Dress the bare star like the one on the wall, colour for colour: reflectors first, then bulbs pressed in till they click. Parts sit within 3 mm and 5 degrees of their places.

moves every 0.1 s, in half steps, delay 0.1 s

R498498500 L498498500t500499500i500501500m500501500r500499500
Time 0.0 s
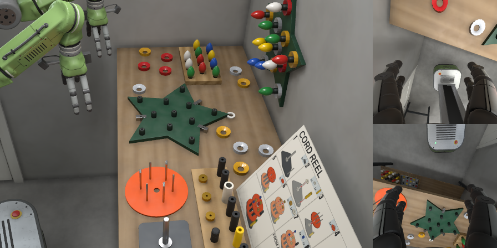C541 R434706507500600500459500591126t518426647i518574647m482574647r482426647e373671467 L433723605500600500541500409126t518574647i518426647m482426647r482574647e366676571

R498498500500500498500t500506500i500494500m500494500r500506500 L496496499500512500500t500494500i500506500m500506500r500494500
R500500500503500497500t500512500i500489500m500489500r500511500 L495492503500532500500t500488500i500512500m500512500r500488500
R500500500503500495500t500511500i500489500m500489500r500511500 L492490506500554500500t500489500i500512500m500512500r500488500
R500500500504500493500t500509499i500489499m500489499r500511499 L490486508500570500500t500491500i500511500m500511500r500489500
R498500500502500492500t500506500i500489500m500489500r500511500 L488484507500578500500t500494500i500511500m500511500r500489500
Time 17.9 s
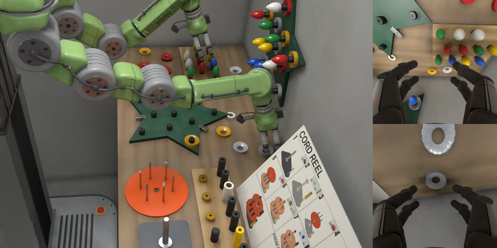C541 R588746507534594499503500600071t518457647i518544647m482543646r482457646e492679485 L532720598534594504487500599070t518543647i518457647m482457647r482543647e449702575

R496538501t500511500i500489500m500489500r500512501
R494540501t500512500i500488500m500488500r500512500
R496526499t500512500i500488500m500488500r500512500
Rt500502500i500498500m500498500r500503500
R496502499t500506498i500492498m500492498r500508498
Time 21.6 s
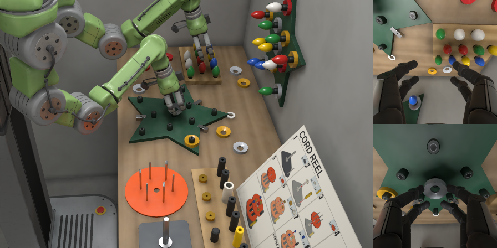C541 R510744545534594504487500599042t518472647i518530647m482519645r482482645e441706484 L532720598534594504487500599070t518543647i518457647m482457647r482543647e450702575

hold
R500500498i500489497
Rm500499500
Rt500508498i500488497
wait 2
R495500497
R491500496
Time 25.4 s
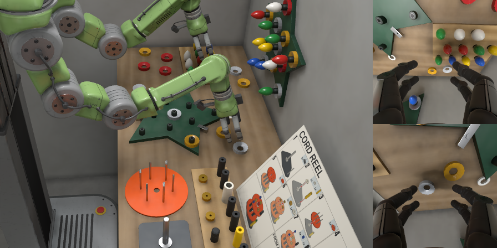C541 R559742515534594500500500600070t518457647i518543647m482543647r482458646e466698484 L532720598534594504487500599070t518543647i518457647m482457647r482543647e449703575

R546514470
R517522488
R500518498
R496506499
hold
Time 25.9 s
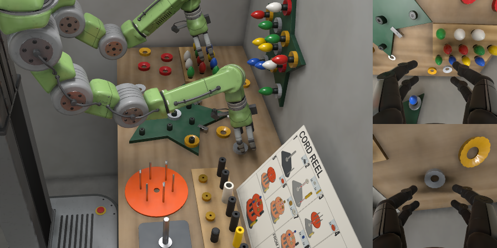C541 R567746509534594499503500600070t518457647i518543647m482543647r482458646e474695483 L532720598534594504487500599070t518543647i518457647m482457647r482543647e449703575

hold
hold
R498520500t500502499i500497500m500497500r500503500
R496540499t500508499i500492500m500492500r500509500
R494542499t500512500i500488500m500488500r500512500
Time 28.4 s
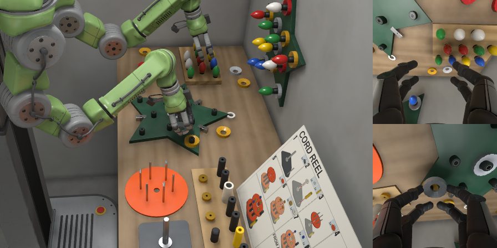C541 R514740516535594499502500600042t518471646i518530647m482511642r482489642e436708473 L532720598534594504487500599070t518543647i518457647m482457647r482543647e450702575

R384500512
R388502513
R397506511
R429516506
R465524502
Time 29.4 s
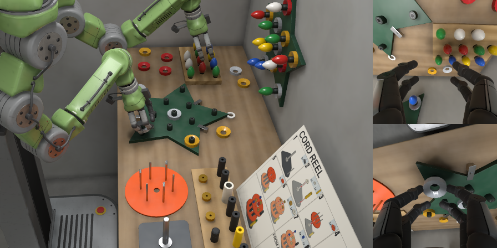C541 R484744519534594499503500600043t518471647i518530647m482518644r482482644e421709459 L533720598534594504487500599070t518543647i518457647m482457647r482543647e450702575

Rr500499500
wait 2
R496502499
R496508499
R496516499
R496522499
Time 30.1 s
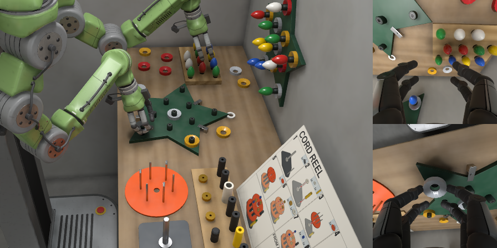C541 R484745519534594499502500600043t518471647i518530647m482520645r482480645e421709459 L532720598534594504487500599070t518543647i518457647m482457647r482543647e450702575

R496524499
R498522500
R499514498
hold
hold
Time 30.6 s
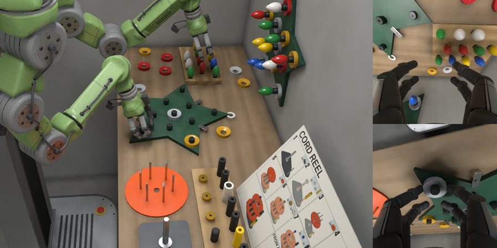C541 R484750519534594499502500600043t518471647i518530647m482520645r482480645e420711458 L532720598534594504487500599070t518543647i518457647m482457647r482543647e450702575

R498500500
Rt500505499i500493499 L496498499500502500500
Rt500502500i500498500 L485500505500508500500
R498500500t500499500i500501500 L471504510500518500500
R498500500t500499500i500501500m500502500r500498500 L456510514500528500500
Rt500498500i500502500m500503500r500497500 L446516518500534500500
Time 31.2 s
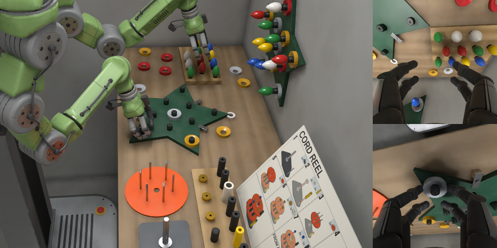C541 R484750519534594499502500600046t518470647i518531647m482520645r482480645e420711458 L529720599534594501496500600070t518543647i518457647m482457647r482543647e448703576

Rt500497500i500502500m500504500r500496500 L444520522500536500500
R500494498t500494500i500505500m500508501r500492501 L444522522500536500500
R511476490t500493499i500508499m500514501r500486501 L444522522500536500500
R523456481500498500500t500495500i500505500r500487502 L442522519500536500500
R547448464500496498500t500498500m500509501r500490501 L442524519500536500500
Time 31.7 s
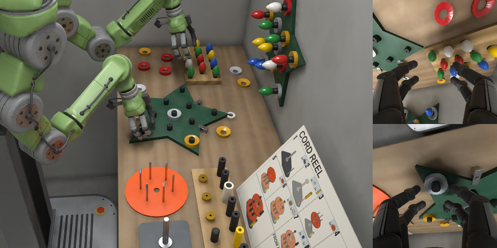C541 R485747518534594499502500600059t518463647i518537647m482531646r482470646e420710458 L515726605533594490527500596070t518543647i518457647m482457647r482543647e438707577

R567452450500496498500m500505501 L442524519500536500500
R578462438500496500500 L442522519502536500500
R583470435498494500500 L442522519501536502500
R585474434 L442522519500536502500
R584476431499496498500 L440524519500538502500
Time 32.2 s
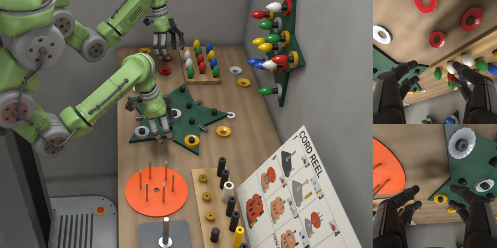C541 R503737504534594501497500600061t518462647i518538647m482537647r482463646e423708463 L500732610528594481557500582070t518543647i518457647m482457647r482543647e430708578

R582478429500494498500 L441524517500536500500
R581480426 L439524517502536500500
R581478426498496500500 L439524515502536500500
R579478426498496500500 L439524515500536500500
R575478423499494498500 L443526514500534500500
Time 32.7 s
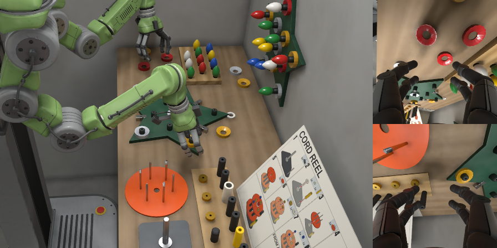C541 R525732486533594503493500600061t518462647i518538647m482538647r482463646e435707468 L484738614521594472580500560070t518543647i518457647m482457647r482543647e424705576

R570478420499494498500 L448528513500532500500
R557476415499494498500 L465528508501522502500
R542478415500496500500 L483528502501510502500
R526486432500496500500 L494518499
R513494454 L498508500
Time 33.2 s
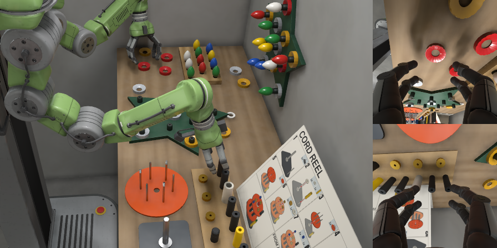C541 R540727466533594505488499599061t518462647i518538647m482538647r482463646e449702465 L475746616514594469590500543070t518543647i518457647m482457647r482543647e422704576

R503498476
hold
hold
hold
hold
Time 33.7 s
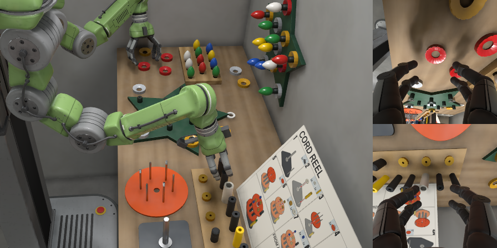C541 R541726462534594505487500599061t518462647i518538647m482538647r482462646e451702463 L475746616514594469590500543070t518543647i518457647m482457647r482543647e422705576

hold
R498500501 L500498498
hold
hold
hold
L496520501t500494500i500505500m500505500r500495500
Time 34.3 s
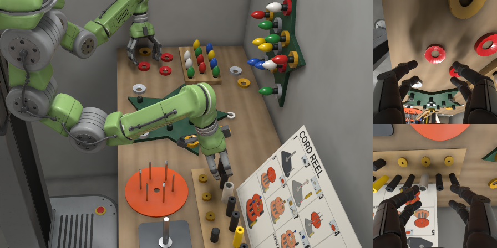C541 R541727462534594505487500599061t518462647i518538647m482538647r482462646e451702463 L476746616514594469590500543070t518543647i518457647m482457647r482543647e422705576

L493538504t500489500i500511500m500511500r500489500
L495540505t500488500i500512500m500512500r500488500e497518497
L498528501t500488500i500512500m500512500r500488500
Lt500498499i500503499m500503499r500497499
Lt500494499i500508498m500508498r500492498
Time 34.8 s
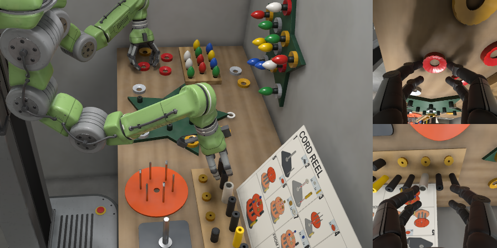C541 R541727462534594505487500599061t518462647i518538647m482538647r482462646e451702463 L475754617514594469590501543045t518529647i518469647m482470647r482530647e421708575

L498500500t500491497i500515496m500513496r500487496
Lt500488497i500517496m500516496r500484496
Lm500511497r500489497
L500494498t500487497i500519495m500508498r500492498
L508474492i500519496m500504500r500496500
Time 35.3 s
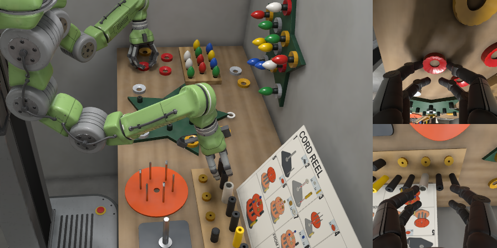C541 R541727462534594505487500599061t518462647i518538647m482538647r482462646e451702463 L475754617514594469590500543043t518529646i518470646m482485642r482515642e421708575

L519454480m500502500r500498500
L544450459500496500500
L567458440
L579470426500494500500
L578482420
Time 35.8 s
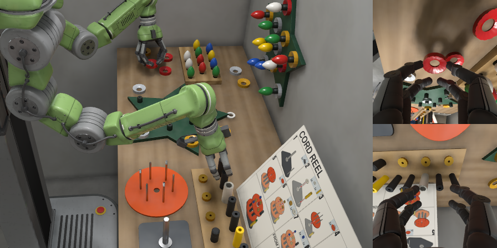C541 R541727462534594505487500599061t518462647i518538647m482538647r482462646e451702463 L486744608515594470589500545042t518528646i518470647m482488642r482512642e423704574

L573488414499496498500
L568488409499494498500
R498498500 L561488405
L554490402499496498500
L545490395499496498500
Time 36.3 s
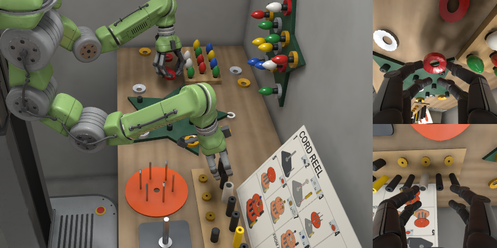C541 R541727462534594505487500599061t518462647i518538647m482538647r482463646e451702463 L503742588516594471587500549042t518528646i518470647m482488642r482512642e427704571

L537490392498496500500
L524490389498496500500
L509492389498496500500
L495490388499496498500
L487488388499496498500
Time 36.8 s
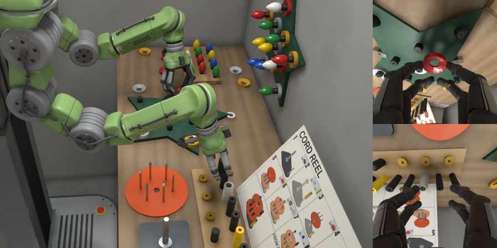C541 R542727462534594505487500599061t518462647i518538647m482538647r482462646e451702463 L511740557517594471585500552042t518528646i518470647m482488642r482512642e428704566

L479490386498496500500
L477494388498494500500
L477504394
L479512407500496500500
L485524441
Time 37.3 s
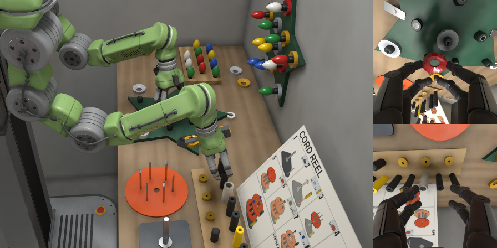C541 R541727462534594505487500599061t518462647i518538647m482538647r482462646e451702463 L507738531519594472583499555042t518528646i518470647m482488642r482512642e423705561

L491528475498498500500
L497522497
L498510501
hold
hold
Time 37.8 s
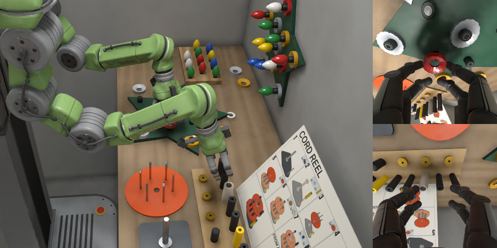C541 R541727462534594505487500599061t518462647i518538647m482538647r482462646e451702463 L505744523520594472582500557042t518528646i518470647m482488642r482512642e422706560

L498500500
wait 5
L497498503
hold
hold
hold
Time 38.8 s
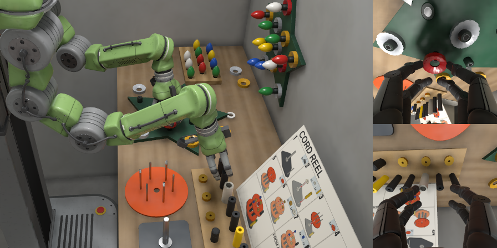C541 R541727462534594505487500599061t518462647i518538647m482538647r482463646e451702463 L505744523520594472582500557042t518528646i518470647m482488642r482512642e421706560

L497502503
L499504506
L499504506
L499504504
L498512501
L498520501
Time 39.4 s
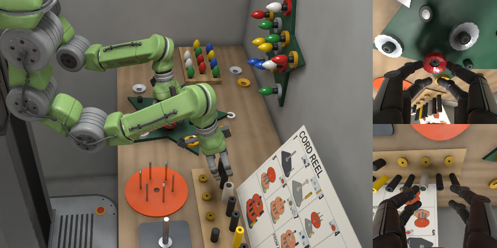C541 R541727462534594505487500599061t518462647i518538647m482538647r482463646e451702463 L505745524520594472582500557042t518528646i518470647m482488642r482512642e421707560

L498524500
L498524501
L498516501
hold
hold
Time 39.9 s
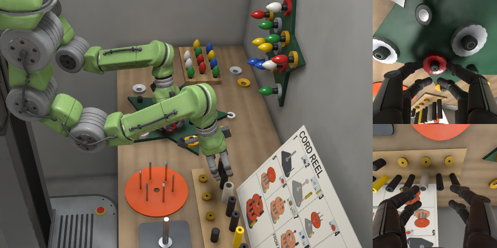C541 R542727462534594505487500599061t518462647i518538647m482538647r482462646e451702463 L505750524520594472582500557042t518528646i518470647m482488642r482512642e420708561

hold
L498500501t500493499i500510498
Lt500499500i500500501
L498500501t500501500i500499500m500499500r500501500
Lt500501500i500498500m500498500r500502500
L498498501t500502499i500498499m500497500r500503500
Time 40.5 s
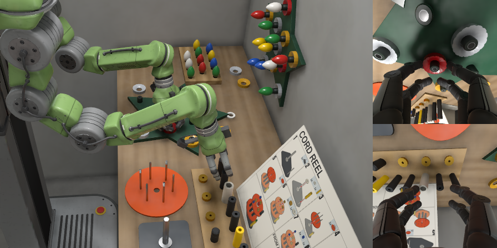C541 R541727462534594505487500599061t518462647i518538647m482538647r482462646e451702463 L505750524520594472582500557045t518530647i518469647m482488642r482512642e420708561

L500494500t500503499i500498499m500496500r500504500
L512476501t500508500i500493500m500484503r500516503
L531458501t500513501i500488500m500476504r500524504
L561454502m500477503r500523503
L588464502t500505500i500495500m500484502r500516502
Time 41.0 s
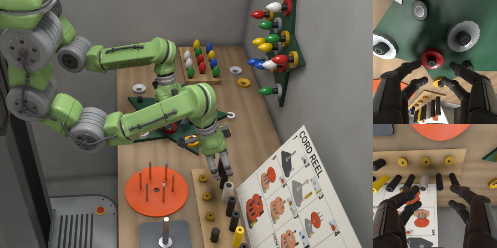C541 R541727462534594505487500599061t518462647i518538647m482538647r482462646e451702463 L508746524520594472582500557060t518538646i518462647m482474645r482526645e423707560

L604474504
L606482504m500496500r500504500
L606490502
L604496504
L600506503
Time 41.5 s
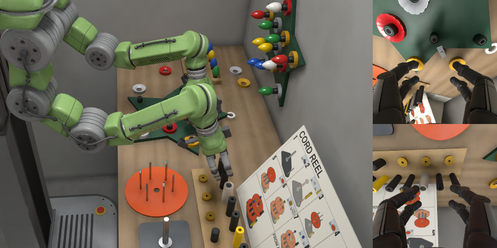C541 R542727462534594505487500599061t518462647i518538647m482538647r482462646e451702463 L531740525519594472582501557070t518543647i518457647m482458647r482542647e448700556

L587516504
L555526502
L520530503
L500522502
L496508501
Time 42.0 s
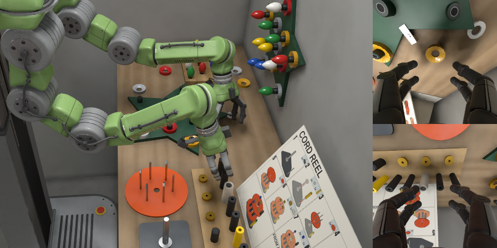C541 R542727462534594505487500599061t518462647i518538647m482538647r482462646e451702463 L552744525519594472582501557070t518543647i518457647m482457646r482543646e464693555

hold
hold
hold
L496520499t500497500i500503500m500503500r500497500
L497540497t500491500i500508500m500509500r500491500
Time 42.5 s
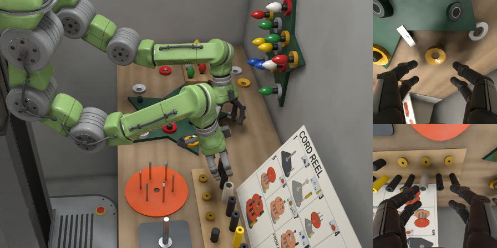C541 R541727462534594505487500599061t518462647i518538647m482538647r482462646e451702463 L552746525520594472582500557070t518543647i518457647m482457646r482543646e463694555

L494542499t500488500i500512500m500512500r500488500
L498526500t500488500i500512500m500512500r500488500
L498512501t500490500i500512500m500511500r500489500
Lt500496499i500506499m500506499r500494499
Lt500493498i500512497m500510498r500490498
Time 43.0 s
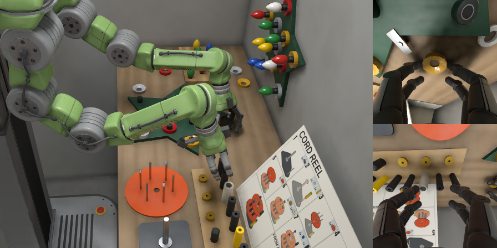C541 R541727462534594505487500599061t518462647i518538647m482538647r482462646e451702463 L552754525520594472582500557046t518530647i518468647m482469646r482531646e463695555

Lt500489497i500518495m500514496r500486496
Lt500489497
L498496501t500486497i500519495m500510497r500490497
L491478502t500490498i500514497m500500501r500500501
L483458504t500493499i500509499m500494503r500507503
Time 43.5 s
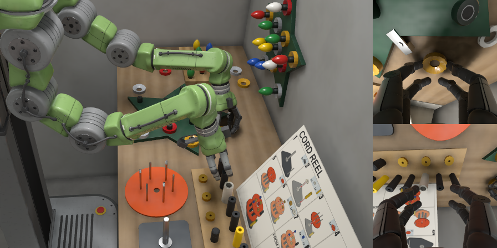C541 R541727462534594505487500599061t518462647i518538647m482538647r482462646e451702463 L552754525519594472582500557043t518529646i518470646m482486643r482514643e463695555

L458448513
L432448519t500492499i500512498m500497501r500503501
L414460525t500491498i500514497m500501499r500498499
L408470526t500490497i500516496m500504498r500495498
L410484526t500488497i500518496m500505498r500494498
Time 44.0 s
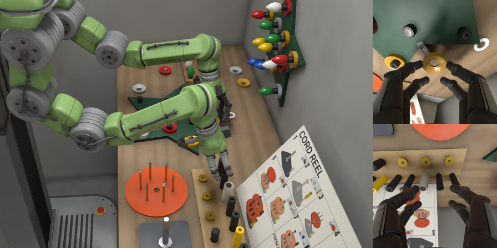C541 R541727462534594505487500599061t518462647i518538647m482538647r482462646e451702463 L540743528520594472582499557043t518529647i518470647m482482645r482519645e451699557

L421492523t500487497i500519495m500506498r500494498
L451508515t500487496i500520494
L480518506
L498516501t500490497i500516496m500498501r500502501
L500510500t500494499i500510498m500492503r500508503
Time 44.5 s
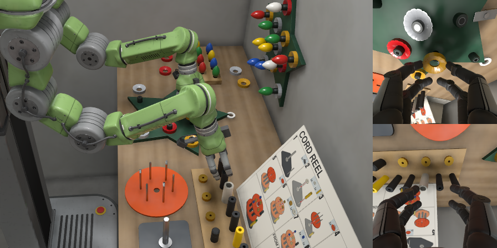C541 R541727462534594505487500599061t518462647i518538647m482538647r482462646e451702463 L524742533520594472582499557042t518528647i518470647m482488643r482512643e437703560

Lt500495499i500508499m500490503r500510503
Lt500494499i500509498m500493502r500507502
Lt500493498i500510498m500498500r500503500
hold
hold
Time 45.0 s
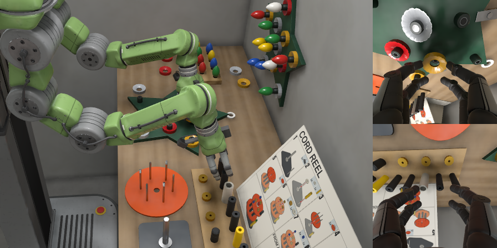C541 R541727462534594505487500599061t518462647i518538647m482538647r482462646e451702463 L524744533520594472582500557043t518529647i518470647m482479645r482521645e437703560

L500502502
L500506502
L500514502
L500520502
L498524501
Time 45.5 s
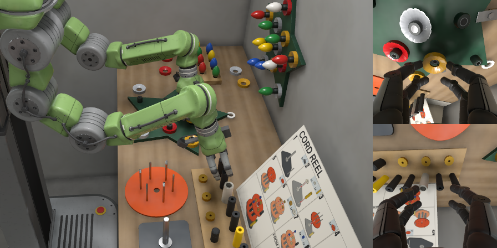C541 R541727462534594505487500599061t518462647i518538647m482538647r482462646e451702463 L524746533520594472582500557043t518529647i518470647m482480645r482521645e437704560

L498524500
hold
L498504501
hold
hold
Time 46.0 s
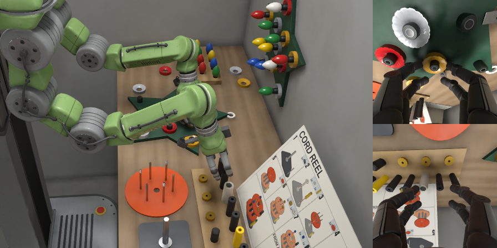C541 R541727462534594505487500599061t518462647i518538647m482538647r482462646e451702463 L525750533520594472582500557043t518529647i518470647m482480645r482521645e437705560

L498500500t500495499i500508498
Lt500498500i500503500
Lt500501500i500499500m500499500
Lt500501500i500499500m500498500r500502500
Lt500502500i500498500m500497500r500503500
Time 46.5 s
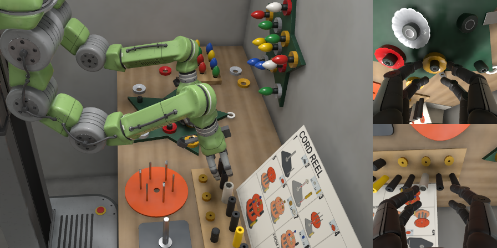C541 R541727462534594505487500599061t518462647i518538647m482538647r482462646e451702463 L525750533520594472582500557045t518530647i518469647m482480645r482521645e437705560

L497494503t500502500i500498500m500497500r500504500
L492476515t500505500i500495500m500492501r500508501
L486458534t500510499i500490499m500484501r500515501
L477456562t500511499i500489499m500482501r500517501
L467466589t500507500i500493500m500486501r500514501e479500520
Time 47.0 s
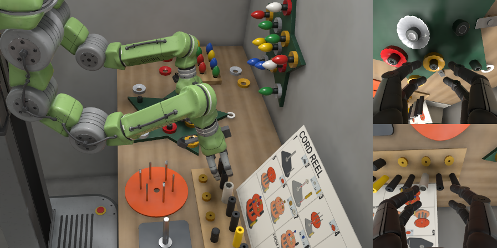C541 R542727462534594505487500599061t518462647i518538647m482538647r482462646e451702463 L523746536520594472582500557056t518536647i518464647m482472646r482529646e436704561

L462480602i500497500e477504521
L463490606m500496500e480504522
L463494606
L463496608m500499500
L463494606
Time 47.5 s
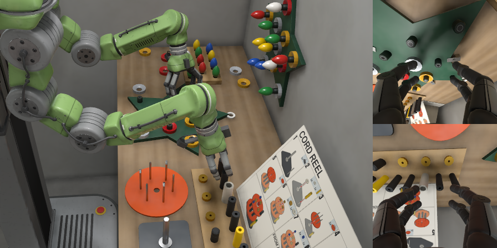C541 R541727462534594505487500599061t518462647i518538647m482538647r482462646e451702463 L516741558520594471582500557070t518543647i518457647m482458647r482542647e430705566

L461496606
L461494606
L461496606
L463496606
L463502604
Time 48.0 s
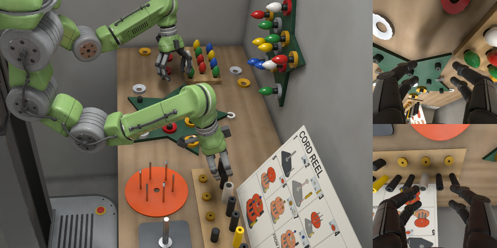C541 R541727462534594505487500599061t518462647i518538647m482538647r482462646e451702463 L505740588520594471582500557070t518543647i518457647m482457647r482542647e428703571

L465510599
L468520587
L479528555
L491530522
L497520503
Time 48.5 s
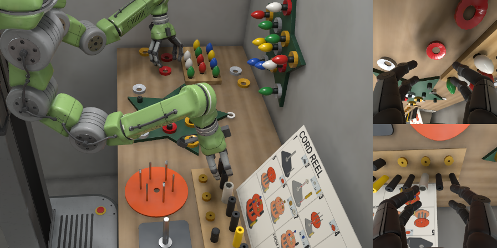C541 R541727462534594505487500599061t518462647i518538647m482538647r482462646e451702463 L498744611520594471582500557070t518543647i518457647m482457647r482543647e430702579

L499508498
hold
hold
hold
hold
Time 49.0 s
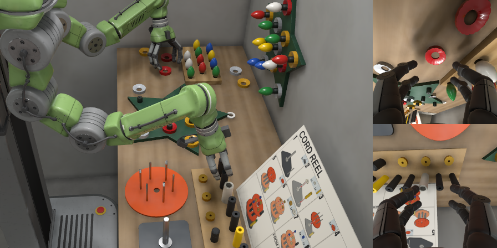C541 R541727462534594505487500599061t518462647i518538647m482538647r482462646e451702463 L498746612520594472582500557070t518543647i518457647m482457647r482543647e429704579

hold
L499498498
hold
L499498498
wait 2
L499520498t500494500i500505500m500506500r500494500
L499540498t500489500i500511500m500511500r500489500
L499540498t500488500i500512500m500512500r500488500
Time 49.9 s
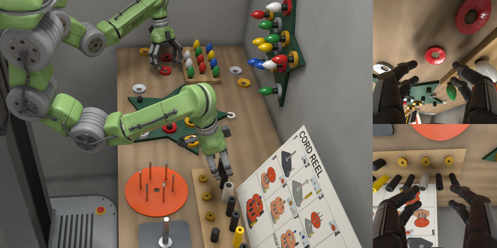C541 R541727462534594505487500599061t518462647i518538647m482538647r482462646e451702463 L498747611520594472582500557070t518543647i518457647m482457647r482542647e429704578

L498526500t500488500i500512500m500512500r500488500
L498512500t500495500i500506500m500505500r500495500
L498504500t500499500i500501500m500505500r500495500
Lt500497499i500504499m500503499r500497499
Lt500492498i500511498m500509498r500491498
